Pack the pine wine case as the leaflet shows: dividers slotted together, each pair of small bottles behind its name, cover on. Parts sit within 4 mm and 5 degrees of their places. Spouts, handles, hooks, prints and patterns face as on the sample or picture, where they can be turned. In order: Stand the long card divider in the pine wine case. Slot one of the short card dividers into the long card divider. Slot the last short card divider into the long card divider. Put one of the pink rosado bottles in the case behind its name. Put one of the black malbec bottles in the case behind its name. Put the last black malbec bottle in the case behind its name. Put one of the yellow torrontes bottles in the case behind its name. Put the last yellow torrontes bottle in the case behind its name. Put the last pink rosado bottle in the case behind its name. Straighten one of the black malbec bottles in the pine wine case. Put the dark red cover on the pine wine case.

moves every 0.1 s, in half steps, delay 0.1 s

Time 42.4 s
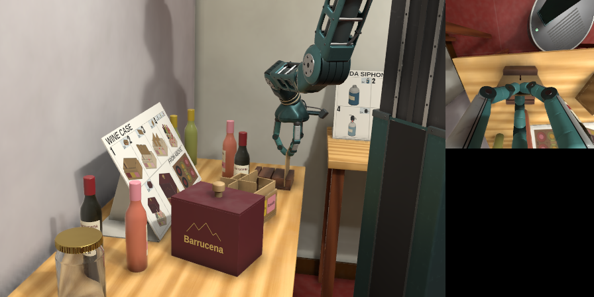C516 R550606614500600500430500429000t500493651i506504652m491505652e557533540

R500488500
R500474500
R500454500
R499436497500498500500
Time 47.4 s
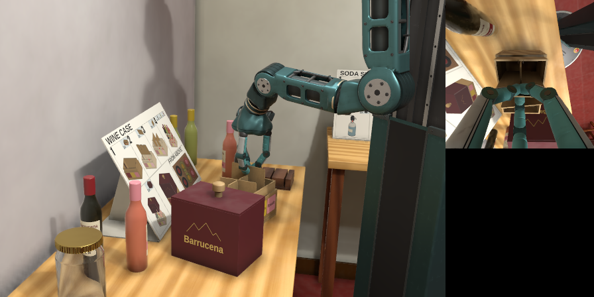C516 R516600553496600498546500411000t500496650i504502650m491505652e579540498

hold
Rt500515490i479488483m526485480
Rt500507495i487493490m518489488
Rt500494500i502501498m503498496
Rt500486502i512507502m494504500
Rt500484503i514508503m493504500
Rt500486503i514508503m492504501
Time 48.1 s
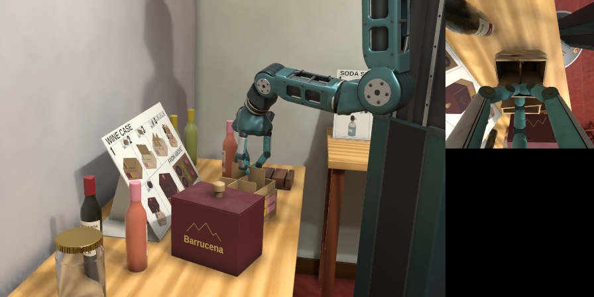C516 R516600553496600498546500411003t500491650i506504650m489506651e579540498

Rt500495501i506504501m496502501
Rt500501500i501501500
R500496500
R500488500t500502500
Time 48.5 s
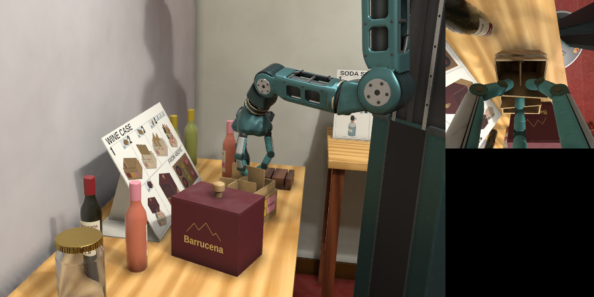C516 R516601553496600498546500411025t500479653i518511652m482510653e579540498

R500476500m501500500
R500462500
R499458497501498498500
R497474494502498496500
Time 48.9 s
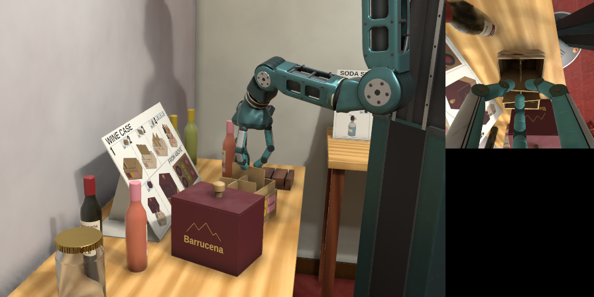C516 R516595553496600498546500411023t500481653i517510652m483510653e579540498

R494492490503500495500
R492504489503500495500
R494514490
R497516494
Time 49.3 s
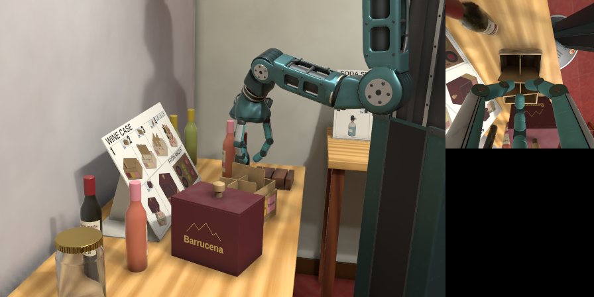C516 R515592551499600500547501412022t500481653i517510652m483510653e579540499

R499518497
R501520498
R503524499
R503530499i500500501
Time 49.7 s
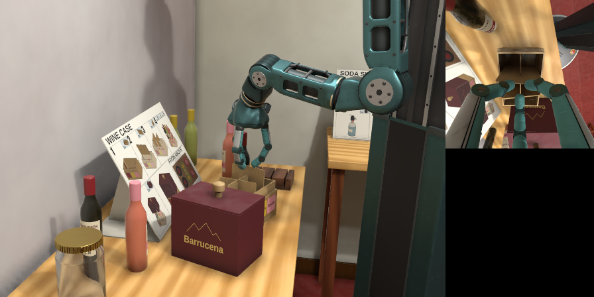C516 R515596550499600501547501412022t500481652i517510652m483510653e579540499

R501532498
R501528498
R501522498
R503516499t500499500
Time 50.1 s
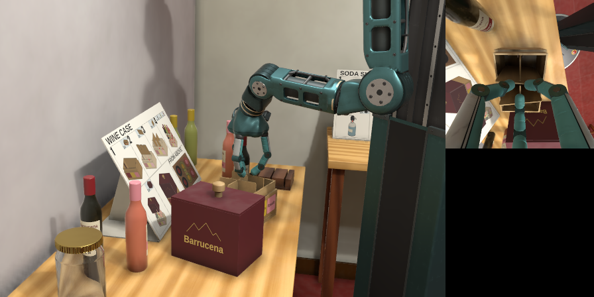C516 R515601550499600501547501412021t500481652i516509652m483510652e579540499

hold
hold
Ri501501502
hold
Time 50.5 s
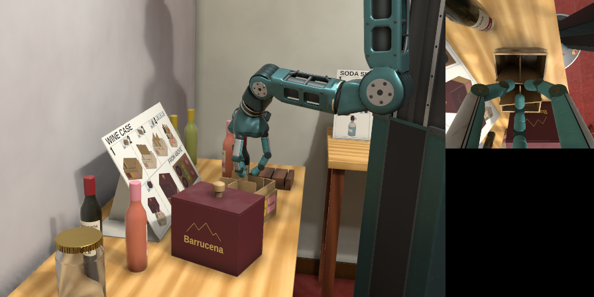C516 R515601550499600501547501412021t500481652i516509652m483510652e579540499

R502520501
R502524501t500499501m500500501
R503528499i502501502
R503530499
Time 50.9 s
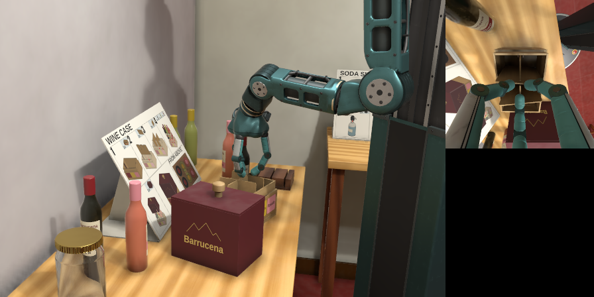C516 R515601550499600501547501412021t500481652i516509652m483510652e579540499

hold
hold
R502532501
R502534501i502501503m500500502
R503534499
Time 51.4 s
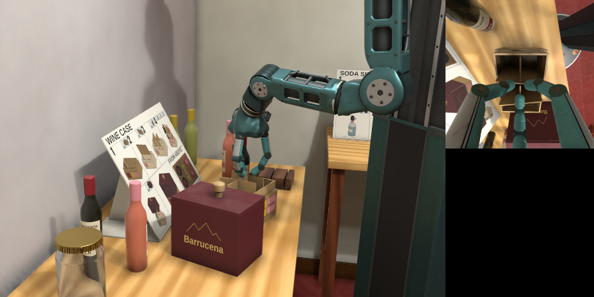C516 R515601550499600501547502412021t500481652i516509652m483510652e579540499

hold
Ri503502503
Rt500498501
Rt500495501i506503503m497502502
R503524499499498497500t500491501i510506503m493504502
